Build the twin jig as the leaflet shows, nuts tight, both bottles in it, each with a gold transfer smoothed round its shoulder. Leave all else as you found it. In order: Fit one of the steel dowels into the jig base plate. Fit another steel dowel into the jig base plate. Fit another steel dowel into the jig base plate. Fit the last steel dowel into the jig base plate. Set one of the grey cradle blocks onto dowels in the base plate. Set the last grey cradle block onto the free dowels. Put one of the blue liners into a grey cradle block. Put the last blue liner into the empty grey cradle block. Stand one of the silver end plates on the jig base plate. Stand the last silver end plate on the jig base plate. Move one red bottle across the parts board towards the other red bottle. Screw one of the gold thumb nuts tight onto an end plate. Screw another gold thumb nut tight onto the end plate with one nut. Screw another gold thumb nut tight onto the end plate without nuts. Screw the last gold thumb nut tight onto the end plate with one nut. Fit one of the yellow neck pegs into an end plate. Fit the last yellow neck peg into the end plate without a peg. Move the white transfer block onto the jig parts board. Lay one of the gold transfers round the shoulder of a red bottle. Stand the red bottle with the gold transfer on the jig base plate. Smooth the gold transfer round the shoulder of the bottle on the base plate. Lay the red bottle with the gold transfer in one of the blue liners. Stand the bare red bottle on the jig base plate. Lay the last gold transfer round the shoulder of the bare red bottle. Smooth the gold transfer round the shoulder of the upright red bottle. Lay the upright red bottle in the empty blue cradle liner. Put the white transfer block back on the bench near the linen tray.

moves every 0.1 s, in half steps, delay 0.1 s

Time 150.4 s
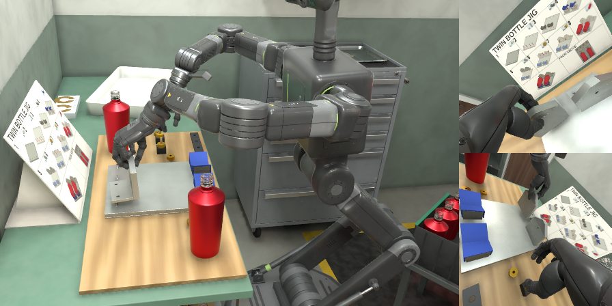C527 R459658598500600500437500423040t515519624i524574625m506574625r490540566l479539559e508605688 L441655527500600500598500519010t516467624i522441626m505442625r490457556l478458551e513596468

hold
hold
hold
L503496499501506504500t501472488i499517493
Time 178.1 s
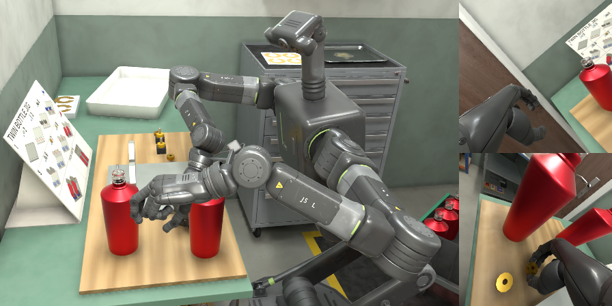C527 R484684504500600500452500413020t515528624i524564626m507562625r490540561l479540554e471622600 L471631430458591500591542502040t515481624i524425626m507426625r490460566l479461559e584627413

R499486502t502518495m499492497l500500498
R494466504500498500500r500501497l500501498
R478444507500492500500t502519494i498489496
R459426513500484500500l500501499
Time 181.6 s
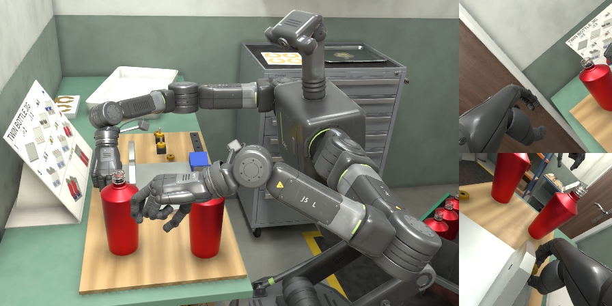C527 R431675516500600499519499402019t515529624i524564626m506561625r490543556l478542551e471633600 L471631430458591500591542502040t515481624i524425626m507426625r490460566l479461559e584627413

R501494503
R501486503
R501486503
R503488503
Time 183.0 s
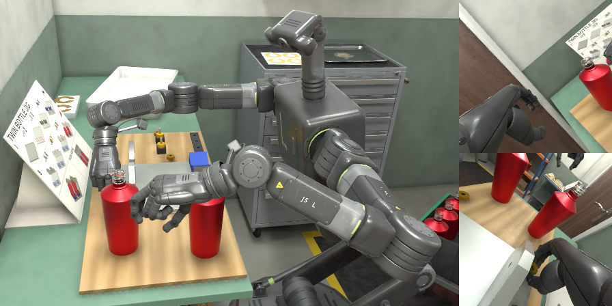C527 R431675516501600500519499402019t515529624i524564626m506561625r490543556l478542551e471634599 L471631430458591500591542502040t515481624i524425626m507426625r490460566l479461559e584627413

hold
hold
hold
R501500503
R501504503
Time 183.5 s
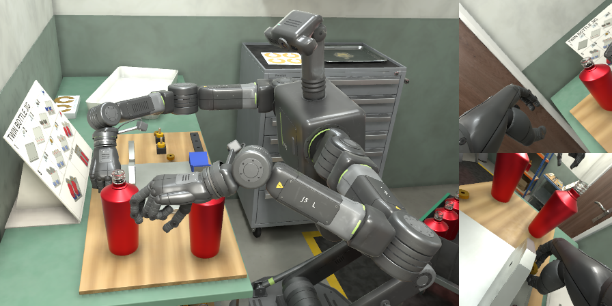C527 R431676516501600500519500402019t515529624i524564626m506561625r490543556l478542551e471634599 L471631430458591500591542502040t515481624i524425626m507426625r490460566l479461559e584627413

hold
hold
hold
R516498521t501511497i499493498m500496499e498496529
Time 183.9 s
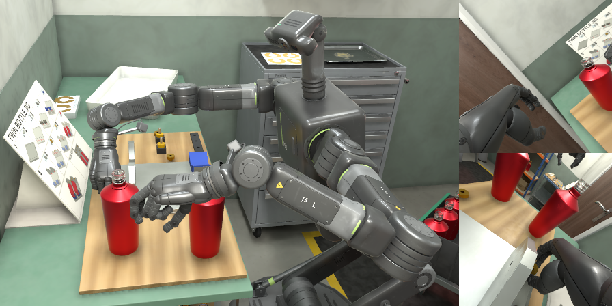C527 R431677516501600500519499402019t515529624i524565626m506561625r490543556l478542551e471634599 L471631430458591500591542502040t515481624i524425626m507426625r490460566l479461559e584627413

R522496533500502500500t500499500i500499500m500499500
R493498525i500500499m500498499
R452500510t501495500i499498499m501494497
R440500489t500496500i499499499m500493497
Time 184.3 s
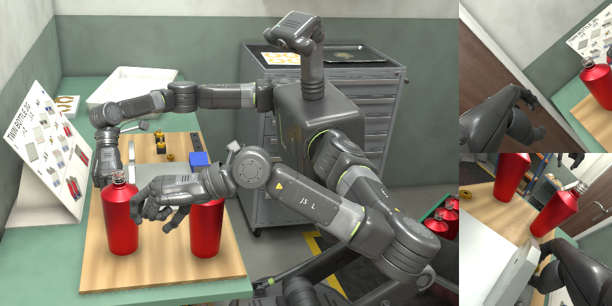C527 R428676518501600499519499402027t515529624i526575627m506566626r490543556l478542551e471634600 L472631430458591500591542502040t515481624i524425626m507426625r490460566l479461559e584627413

R468500465t500496500i498494499m500500499
R515498459m500506500r500499504l500499503
R553494483i500501500e497500537
R572496511r500497504l501498506e495502579
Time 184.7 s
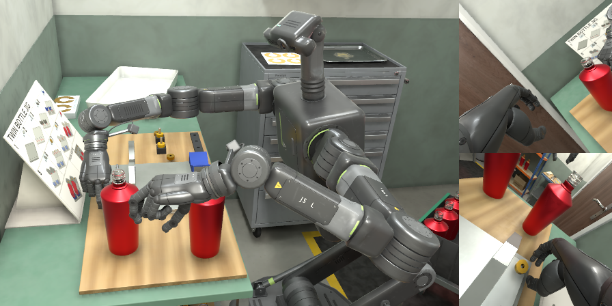C527 R428677513501600500518500402029t514525624i524569626m506569625r490542559l478541553e471633594 L471632430458591500591542502040t515481624i524425626m507426625r490460566l479461559e584627413

R555498537499500502500r500499505l500499503
R523498549t507504500r500499505l500500503
R471498534r500500504l500500502
R433498508t501501500
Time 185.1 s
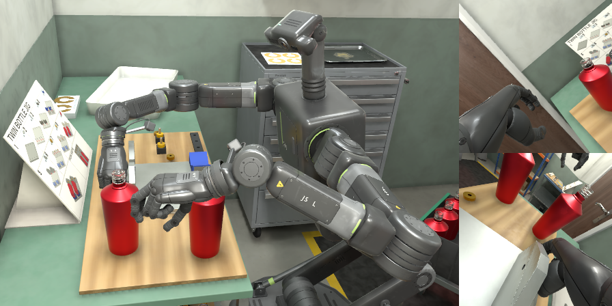C527 R433676520500600499519499402034t516524624i524570626m507577627r490540565l478540558e471634605 L472631430458591500591542502040t515481624i524425626m507426625r490460566l479461559e584627413

R428500487t499500500m499492498
R460500469i498493499m499495499r500500501l500500501
R506498460m500499500
R548496479e496498522
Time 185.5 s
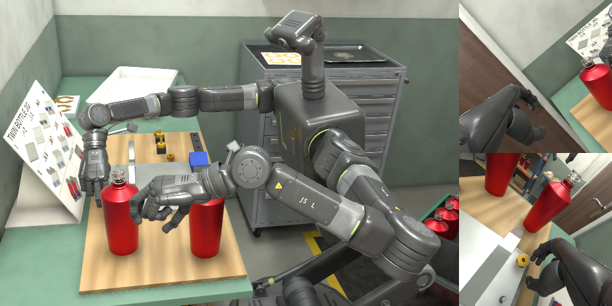C527 R425677513501600500518500402030t515524624i524569626m506569625r490540566l478540559e472633591 L471632430458591500591542502040t515481624i524425626m507426625r490460566l479461559e584627413

R573496505l501499501
R559498532
R528498546t507504500
R479498539t504504500
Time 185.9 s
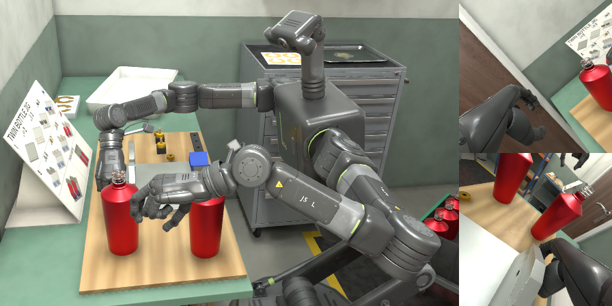C527 R435677518500600500518500402031t514523624i523569625m507570626r490540566l479539560e471634605 L471631430458591500591542502040t515481624i524425626m507426625r490460566l479461559e584627413

R440500512t501501500
R425502490i500501500m499493498
R451502471i499495499m499494498
R496498458i499495499m500499500
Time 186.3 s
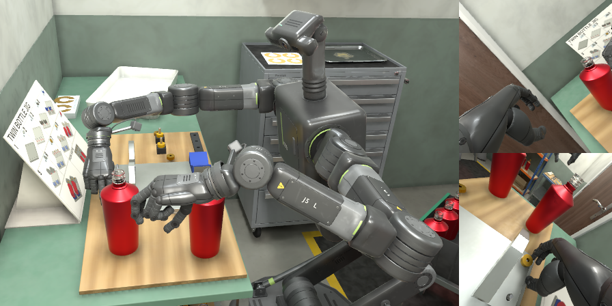C527 R424677516501600500518499402030t515524624i524570626m506569625r490540566l479539560e472633593 L471632430458591500591542502040t515481624i524425626m507426625r490460566l479461559e584627413

R541494475i500499500e498496510
R568494501e494500564
R563498527e494504576
R535500545e499506561
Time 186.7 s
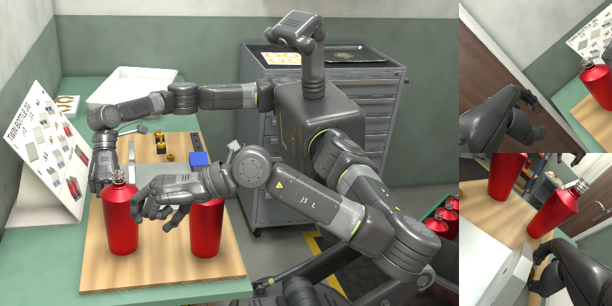C527 R434677515500600500518500402034t512520625i524569625m506569625r490540566l479539560e471633601 L471631430458591500591542502040t515481624i524425626m507426625r490460566l479461559e584627413

R491498542t504505500e501504528
R446496519t501502500e501498468
R423502495e502494418
R443502475m499493498
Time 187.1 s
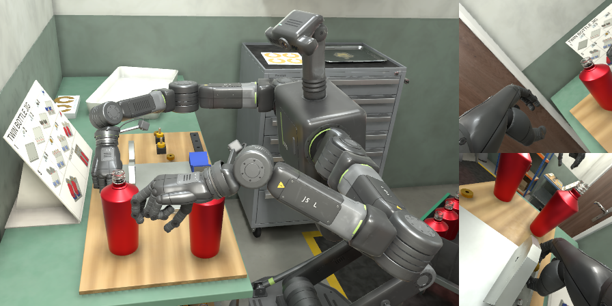C527 R426677518500600499519499402033t515525624i525575626m507570626r490540566l479539560e471633598 L472631430458591500591542502040t515481624i524425626m507426625r490460566l479461559e584627413

R487500459i499493499m500498499
R534496470i500498500
R565496498t499499500m500501500
R568498523i500501500
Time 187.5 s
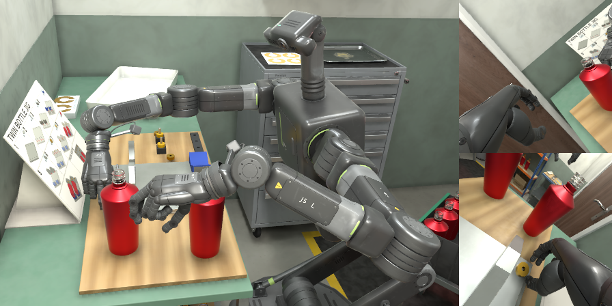C527 R430677513500600500518500402031t511523624i524569626m507569625r490540566l479539560e471633597 L471631430458591500591542502040t515481624i524425626m507426625r490460566l479461559e584627413

R541498540t504501500e498502563
R499498542t505505500e500498534
R453498523t502502500e501496479
R425500501e501496426
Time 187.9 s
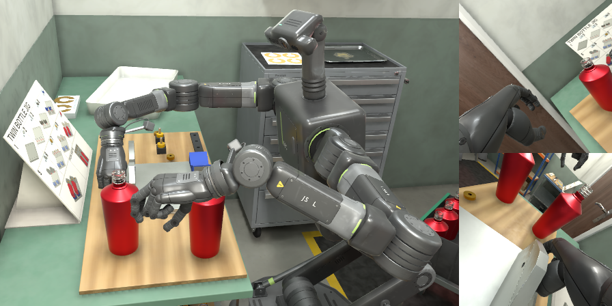C527 R432677519500600499519499402034t515524624i524571626m507576626r490540566l479539560e471633603 L472631430458591500591542502040t515481624i524425626m507426625r490460566l479461559e585627413

R437502479m499492499
R476502460i498492499m500497500
R526496465i499497500m500499500
R560494492i500499500m500501500
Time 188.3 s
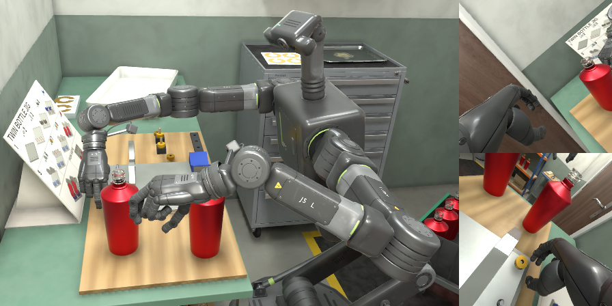C527 R426677513501600500518500402029t515525624i523569625m506568625r490540566l479539560e472633591 L471631430458591500591542502040t515481624i524425626m507426625r490460566l479461559e584627413

R572496518e493504578
R548498537t502501500i500501500e497500567
R511498545t505505500
R462498529t501502500
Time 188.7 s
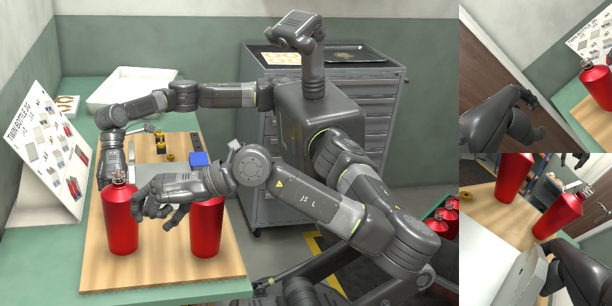C527 R434677519500600500518500402032t515524625i524569626m506573626r490540566l479539560e471633606 L471631430458591500591542502040t515481624i524425626m507426625r490460566l479461559e584627413

R428500504
R434502482m499491498
R469500463i499492499m500496499
R516496461m500499500
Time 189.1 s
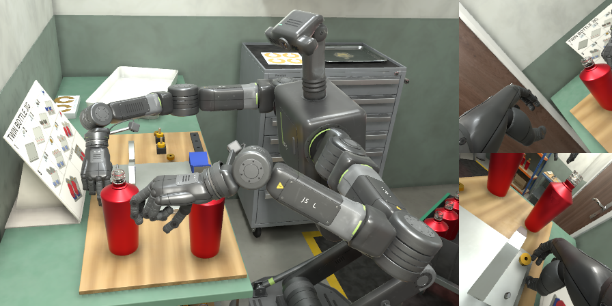C527 R424677515501600500518499402030t515525625i524570626m506568625r490540566l479539560e472633591 L471632430458591500591542502040t515481624i524425626m507426625r490460566l479461559e584627413

R554494486i500499500m500501500e495500537
R572498511e492502576
R553498534t501500500
R520498545t506504500
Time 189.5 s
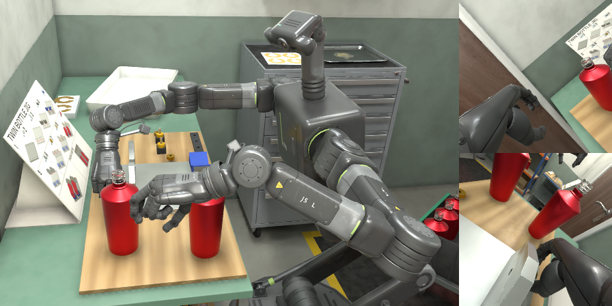C527 R434677516500600500518500402032t513522625i524569626m506569625r490540566l479539560e471633603 L471631431458591500591542502040t515481624i524425626m507426625r490460566l479461559e584627413

R471498534
R433500508t501501500
R428500487m500492499
R458500468
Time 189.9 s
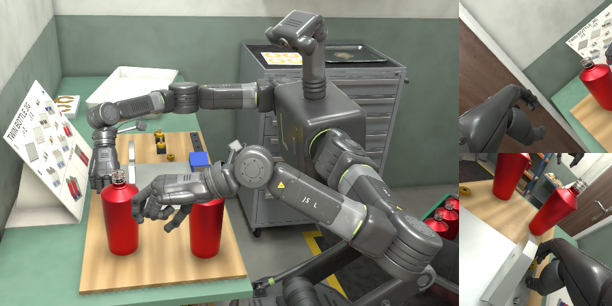C527 R425677518500600500519500402032t516524625i524572626m506570625r490540566l479539560e471633596 L471631430458591500591542502040t515481624i524425626m507426625r490460566l479461559e584627413

R509498458i499496499m500499500
R550496480i500499500e496498524
R572496507m500501500e492500567
R559498532i500501500e495502573
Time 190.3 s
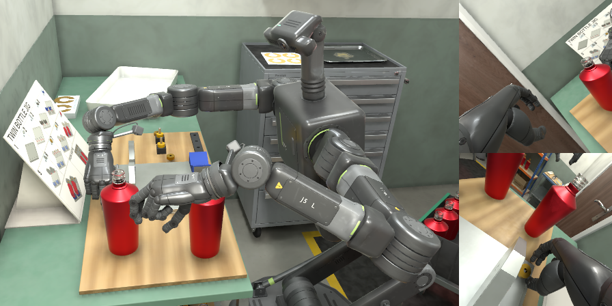C527 R431677514499600500518500402033t510521625i524569626m506569625r490540566l479539560e471633599 L471631430458591500591542502040t515481624i524425626m507426625r490460566l479461559e584627413

R529498544
R480498537
R438498512
R423502495m499493498
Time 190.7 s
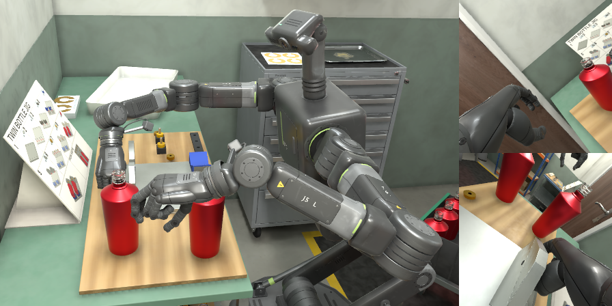C527 R430677519500600499519499402035t515524625i525575626m507574626r490540566l479539560e471634602 L472631430458591500591542502040t515481624i524425626m507426625r490460566l479461559e585627413

R447502500i499494499m499494498
R482498502i499494499m500498500
Ri500499500m500500501
Rm500501500
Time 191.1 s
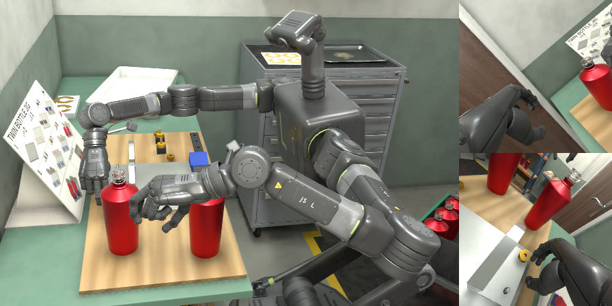C527 R423677519500600500518500402030t515524625i524569625m506569625r490540566l479539560e472633594 L471631430458591500591542502040t515481624i524425626m507426625r490460566l479461559e584627413

hold
hold
hold
R502500501
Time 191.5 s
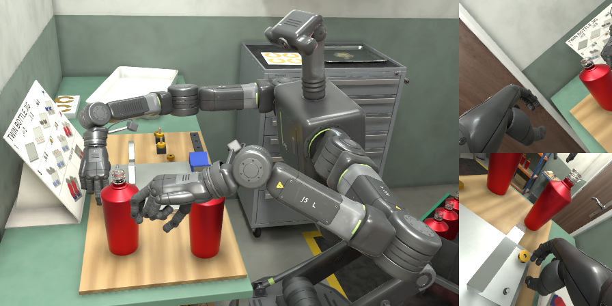C527 R423677519500600500518500402030t515524625i524569625m506569625r490540566l479539560e472633594 L471631430458591500591542502040t515481624i524425626m507426625r490460566l479461559e584627413

hold
R504498501
hold
hold
R505498487
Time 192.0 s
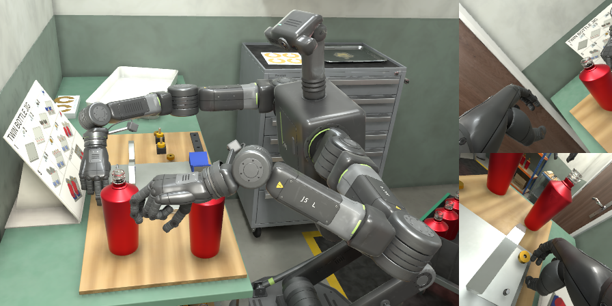C527 R423677518500600500518500402030t515524625i524569625m506569625r490540566l479539560e472633594 L471631430458591500591542502040t515481624i524425626m507426625r490460566l479461559e584627413

R509498463
R529496462
R555496488e493500542
R570498517e491500578
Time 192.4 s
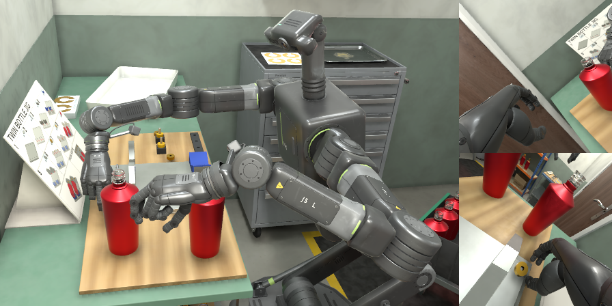C527 R429677512500600500518500402031t512524625i524569625m506569625r490540566l479539560e471633594 L471632430458591500591542502040t515481624i524425626m507426625r490460566l479461559e584627413

R552498538e495502573
R519496547
R467498533
R432500505m500498500
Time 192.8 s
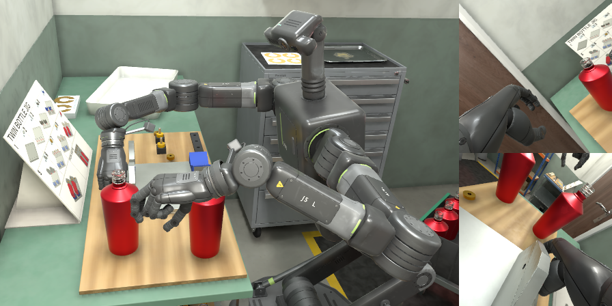C527 R432677519500600499519499402034t515524625i524570626m507576626r490540566l479539560e471634604 L472631430458591500591542502040t515481624i524425626m507426625r490460566l479461559e584627413

R431502484m499492499
R464502465i498493499
R512496460m500499500
R553494483i500499500m500501500e496498528
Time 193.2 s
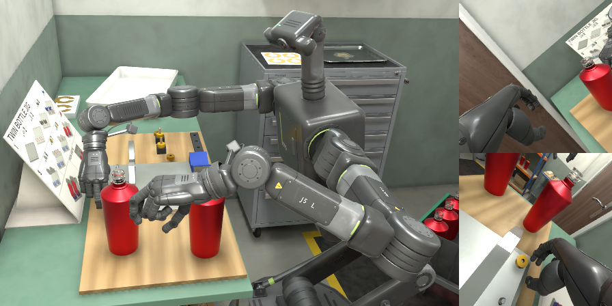C527 R425678513501600500518500402029t515524625i523569625m506568625r490540566l479539560e472633590 L471632430458591500591542502040t515481624i524425626m507426625r490460566l479461559e584627413

R573496510i500501500e493500572
R556498533t501500500e495502573
R524500545t507505499e499506555
R474498535t503504499e498502510
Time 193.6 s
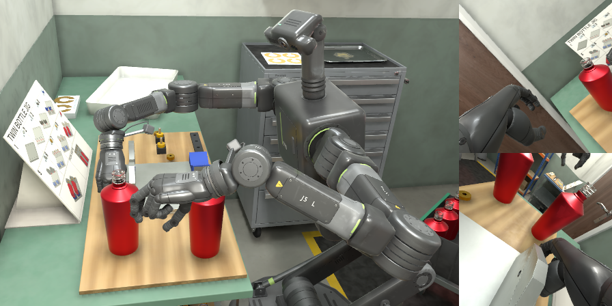C527 R435678518500600500518500402032t515523625i523570625m506570626r490540566l479539560e471633605 L471631430458591500591542502040t515481624i524425626m507426625r490460566l479461559e584627413

R436498511t500501500
R428500489m500494498
R456500469i499494499m500496499
R502498458m500499500
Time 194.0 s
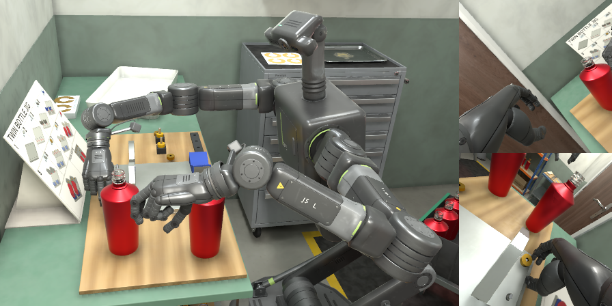C527 R424678516501600500518499402031t515524625i524570625m506569625r490540566l479539560e472633592 L471631430458591500591542502040t515481624i524425626m507426625r490460566l479461559e584627413

R545494476i500499500
R571496503e493502566
R562498529
R532498546t507504500
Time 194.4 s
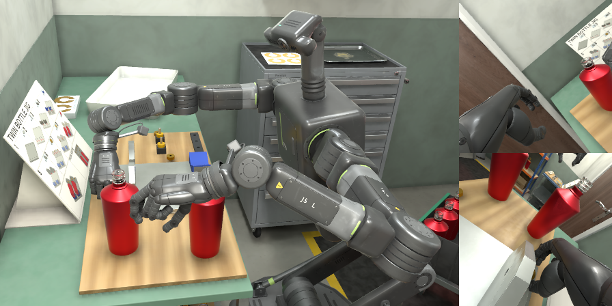C527 R434678515500600500518500402034t511520625i524569625m506569625r490540566l479539560e471633602 L471631430458591500591542502040t515481624i524425626m507426625r490460566l479461559e584627413

R486498539t505505499
R444498514t501502500
R424500492
R448502473t499500500m500494498
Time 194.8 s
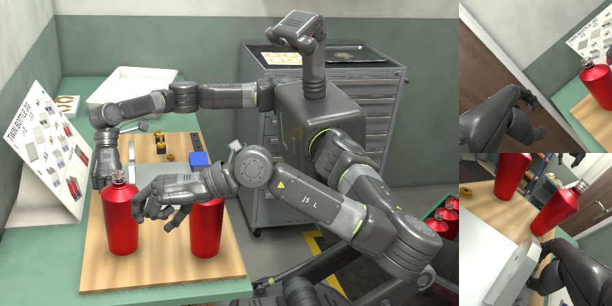C527 R426677518500600500519500402032t516525625i524573626m506570626r490540566l479539560e471634597 L472631430458591500591542502040t515481624i524425626m507426625r490460566l479461559e584627413

R494500459i499495499m500499500
R537496473i500499500e499494504
R566494499
R560496517500496500500
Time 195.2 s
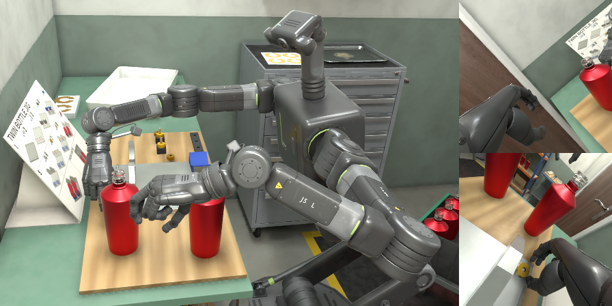C527 R430678513499600500518500402032t510523624i524569625m506569626r490540566l479539560e471633597 L471631430458591500591542502040t515481624i524425626m507426625r490460566l479461559e584627413

R520498520499486497500t506502500
R486498514499478497500t507506500
R483498506500474500500
R495500502500472500500t500501500
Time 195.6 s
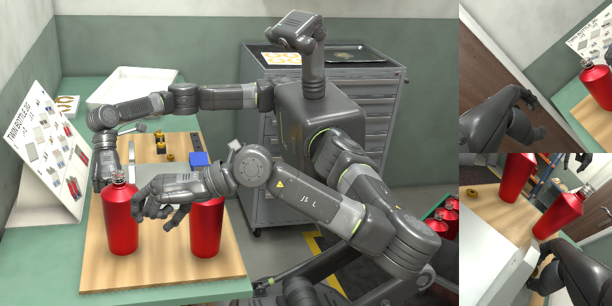C527 R431678516500600500532500405029t516525625i524569625m506569626r490540566l479539560e471634595 L471631430458591500591542502040t515481624i524425626m507426625r490460566l479461559e584627413

R501498504500474500500
R501496504500474500500
R501496503500474500500
R502498501500478500500
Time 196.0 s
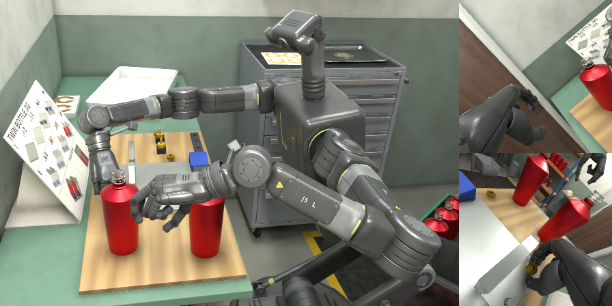C527 R431678516501600500550499413029t515525625i524569625m506569626r490540566l479539560e473633586 L471631430458591500591542502040t515481624i524425626m507426625r490460566l479461559e584627413

hold
hold
hold
hold
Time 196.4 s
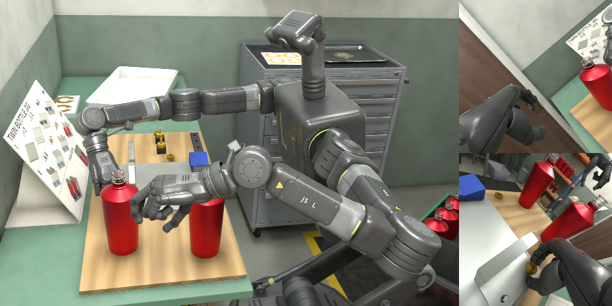C527 R430678516501600500554499416029t515525624i524569625m506569626r490540566l479539560e474632582 L471631430458591500591542502040t515481624i524425626m507426625r490460566l479461559e584627413

hold
hold
R505496504
hold
R502498505
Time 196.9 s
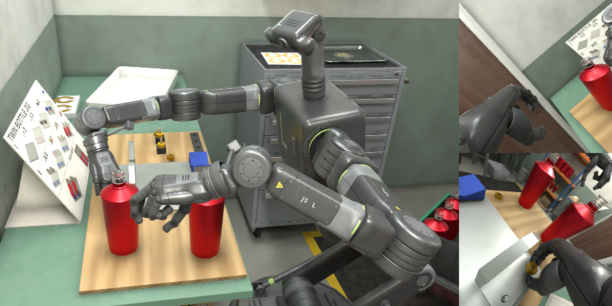C527 R431677516501600500554500416029t515525624i524569625m506569626r490540566l479539560e473632583 L471631430458591500591542502040t515481624i524425626m507426625r490460566l479461559e584627413

hold
hold
Rt500502500i500498500m500498500
Rt500505500i500495500m500494500
Ri500495500
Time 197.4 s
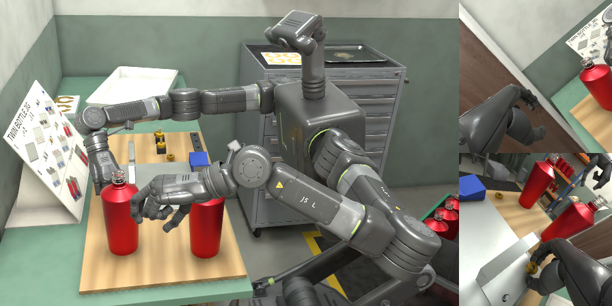C527 R431678516501600500554500416027t515526625i524568626m506568626r490540566l479539560e473632583 L471631430458591500591542502040t515481624i524425626m507426625r490460566l479461559e584627413

Rt499505500i500499500m500494500
Rt500501500i500498500m500499500
Rt501518494i498489497m500492496r500500499l500500499
Rt504535484i497480493m499483491r500500497l500500497
Rt505539481i497478491m499481490l501500497
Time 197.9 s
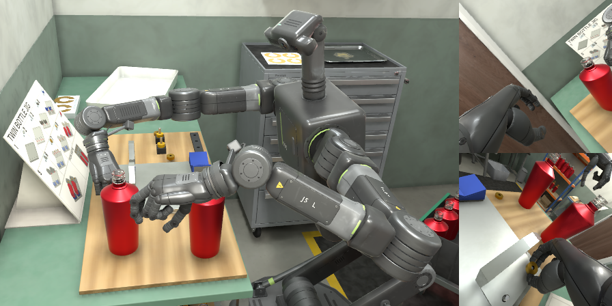C527 R431678516501600500554500416019t514531624i524566626m506562625r490540565l479539559e473632583 L471631430458591500591542502040t515481624i524425626m507426625r490460566l479461559e584627413

Ri497477491m499481491r500500497
Rt507539480i496475491m499481491r500500497l501501497
Rt508544475i495473489m499480489
Rt510547470i494471486m501479488r500500497l500500498
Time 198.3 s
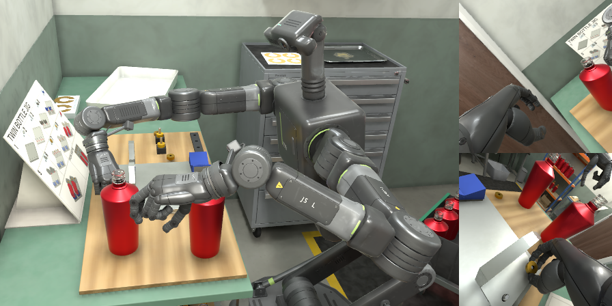C527 R430678516500600500553499415012t511534623i529565626m505557623r491540561l480540555e474632583 L471631430458591500591542502040t515481624i524425626m507426625r490460566l479461559e584627413

R508496503500498500500t512547469i490469485r499500497l500500498
Rt518543472m498481489l500500498
R502496513502502501500t515530479i493474488m500480489r500501498l500501498
R499496515502522501500t516530479i494474488r500501498
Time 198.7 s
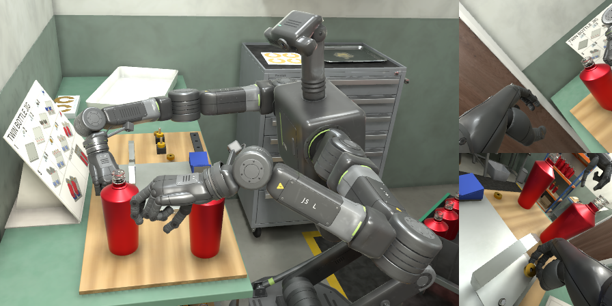C527 R431678515501600500554499416000t505552616i525559624m505555623r490540558l479540553e474632583 L471631430458591500591542502040t515481624i524425626m507426625r490460566l479461559e585627413

R500494513502546501500t516530479i493473487m499478487l500501499e486504580
R498494518499564502500t516530478i495474487m499476485r500501499l500501499e483500600
R498494518500574500500i495474487m498474484
R496494518500582500500t516529479r500501499l500501499
